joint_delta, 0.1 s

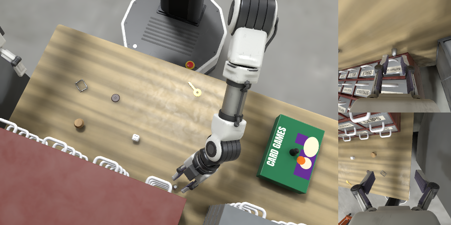R joints 135 6 80 20 -41 163, 695 -234 194, 28 27 -92, 3 -96 -27, 96. L joints 108 12 53 33 -36 -69, 798 310 50, 44 -29 -85, 55 84 0, 32. Torso joints 655. Camera 884 300 1087, -25 -9 -96, -35 94 0

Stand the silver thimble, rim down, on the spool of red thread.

R500500501500500500500 L463490451502489512500
